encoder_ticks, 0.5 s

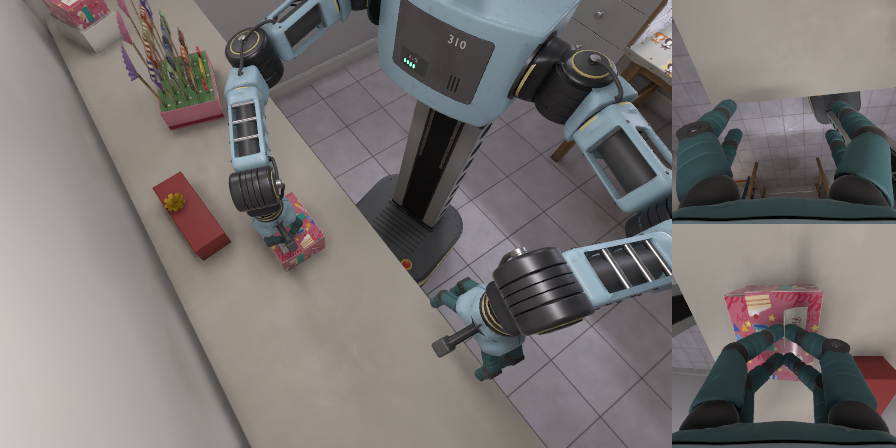R joints 77 14 -79 69 -100 99 -112, 519 -60 951, -12 -4 -99, 96 -27 -11, 0, tips 19 -6 131, 19 7 131, -19 6 131, -19 -7 131. L joints 90 61 -69 92 -90 110 -80, 489 338 1113, 0 0 -100, -36 -93 0, 100, tips 19 58 131, 19 -58 131, -19 -58 131, -19 58 131. Torso joints 730. Base. Camera 683 261 1680, -31 -30 -90, -67 75 -2
2926,2211,1154,2828,906,3173,778,0,19,-6,131,19,7,131,-19,6,131,-19,-7,131,3067,2738,1266,3096,1029,3305,1140,100,19,58,131,19,-58,131,-19,-58,131,-19,58,131,730,0,0,2048

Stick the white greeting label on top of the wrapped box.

2921,2161,1170,2688,961,3206,703,0,19,-3,130,19,1,128,-19,1,129,-19,-1,128,3067,2738,1266,3096,1030,3305,1140,100,19,58,131,19,-58,131,-19,-58,131,-19,58,131,730,0,0,2048
